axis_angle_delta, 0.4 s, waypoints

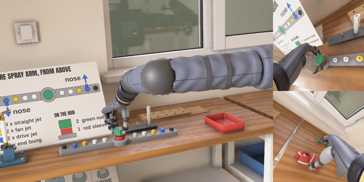R 558 -156 1052, 0 0 -100, 100 0 0, 96, tips 15 -12 123, 21 106 124, 4 106 125, -13 107 122, -28 104 102. L 479 619 850, 0 0 -100, -85 -53 0, 32, tips 16 -23 124, 24 -71 125, 5 -69 124, -10 -41 57, -21 -40 52. Base. Camera -806 761 1314, 96 -16 -24, -18 -98 -6

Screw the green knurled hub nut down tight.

right position: 0.1 0.1 0.0; rotation: -0.91 0.42 -0.02 0.1
left position: -0.1 0.0 -0.5; rotation: 0.00 0.00 -1.00 27.2; gripper: 1.7; thumb: 0.0 -2.2 -0.6; index: -0.1 1.1 -0.3; middle: 0.0 0.9 -0.3; ring: 0.0 -0.2 -0.1; little: 0.0 -0.1 -0.1
base: 0.0 0.0 0.0
